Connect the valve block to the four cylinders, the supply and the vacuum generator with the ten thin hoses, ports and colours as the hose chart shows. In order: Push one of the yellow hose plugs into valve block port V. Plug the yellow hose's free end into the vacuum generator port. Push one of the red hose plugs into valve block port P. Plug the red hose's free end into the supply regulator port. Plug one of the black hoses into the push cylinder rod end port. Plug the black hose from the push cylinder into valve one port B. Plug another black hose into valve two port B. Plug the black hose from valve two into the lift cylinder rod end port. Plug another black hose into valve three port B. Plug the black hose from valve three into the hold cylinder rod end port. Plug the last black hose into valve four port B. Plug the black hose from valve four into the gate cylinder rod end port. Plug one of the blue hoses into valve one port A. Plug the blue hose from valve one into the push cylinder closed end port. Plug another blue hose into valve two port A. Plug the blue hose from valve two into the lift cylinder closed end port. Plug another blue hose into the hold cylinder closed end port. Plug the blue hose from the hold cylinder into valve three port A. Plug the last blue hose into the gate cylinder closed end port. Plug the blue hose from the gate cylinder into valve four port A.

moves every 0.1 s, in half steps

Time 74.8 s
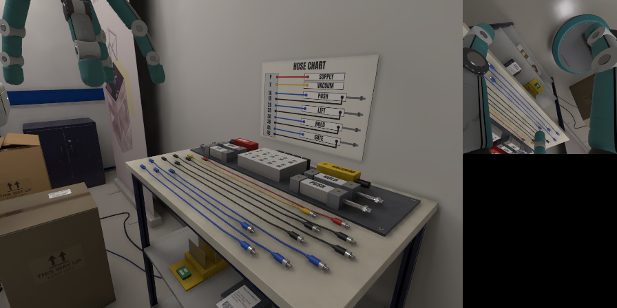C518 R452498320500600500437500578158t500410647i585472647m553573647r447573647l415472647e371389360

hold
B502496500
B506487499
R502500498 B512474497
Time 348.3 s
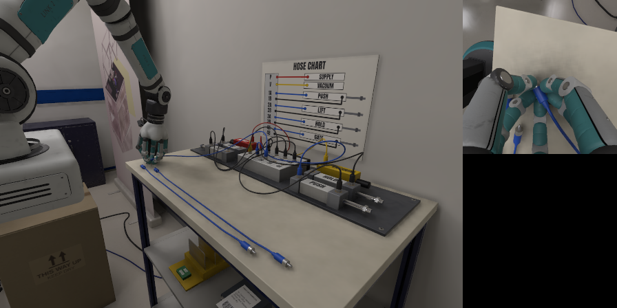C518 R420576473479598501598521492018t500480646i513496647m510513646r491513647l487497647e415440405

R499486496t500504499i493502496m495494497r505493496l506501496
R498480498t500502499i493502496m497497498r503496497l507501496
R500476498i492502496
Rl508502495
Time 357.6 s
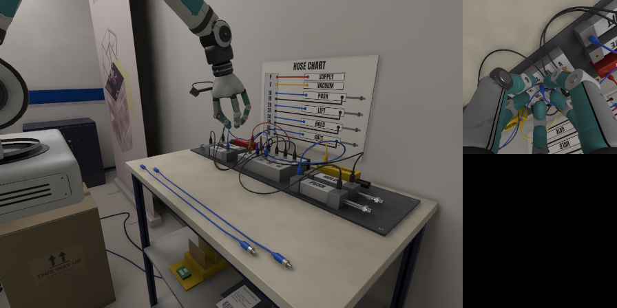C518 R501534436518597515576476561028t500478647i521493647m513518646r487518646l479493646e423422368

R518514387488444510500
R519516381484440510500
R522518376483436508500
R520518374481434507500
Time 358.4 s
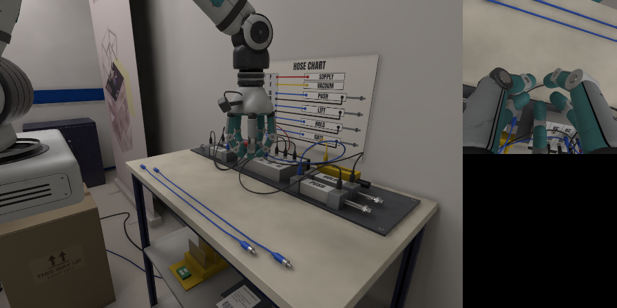C518 R509542383500600498495502600028t500478647i521493647m513518646r487518646l479493646e430422357

R518518375482444495500
R518518375482448495500
R517526381485452494500
R515540397487458494500
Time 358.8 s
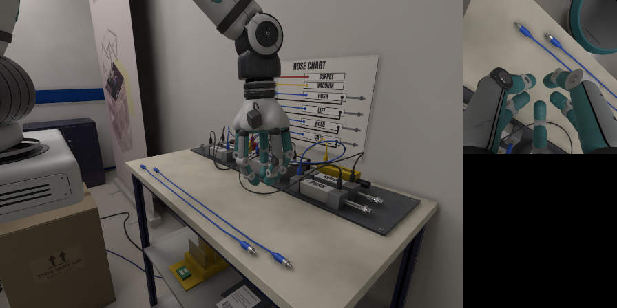C518 R513547356506599488457513589028t500478647i521493647m513518646r487518646l479493646e431422351

R512554419489468494500
R507564450493476495500
R503564478495482495500
R501554494
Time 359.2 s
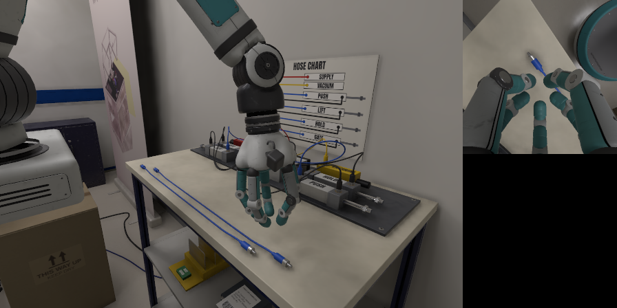C518 R515561344511598485441519579028t500478647i521493647m513518646r487518646l479493646e438425348

R500538500
R500516500
hold
hold
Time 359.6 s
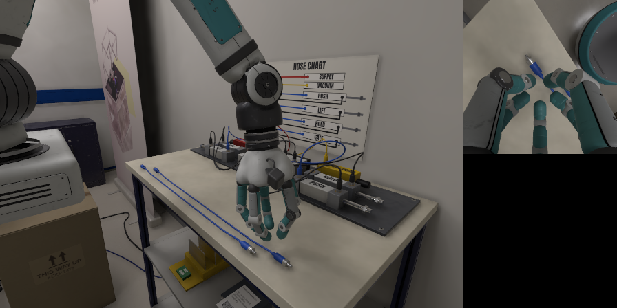C518 R515566344512598484441520578028t500478647i521493647m513518646r487518646l479493646e442427349

hold
hold
R506508489
R511518479
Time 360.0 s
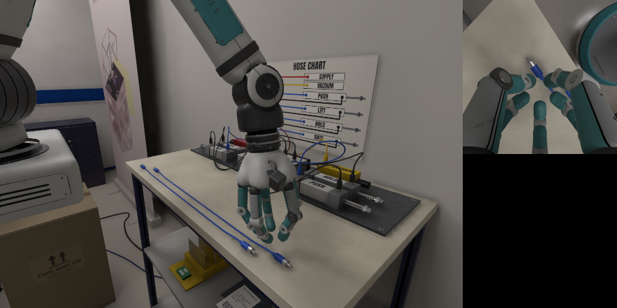C518 R515567343512598484441520578028t500478647i521493647m513518646r487518646l479493646e442427348

R511528477500498500500
R506532483
R503528490
R501522496
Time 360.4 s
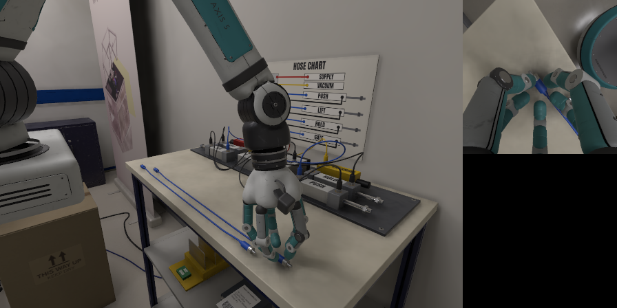C518 R518574339512598484440520578028t500478647i521493647m513518646r487518646l479493646e448431347

R498518498
R498512500
hold
R496504499
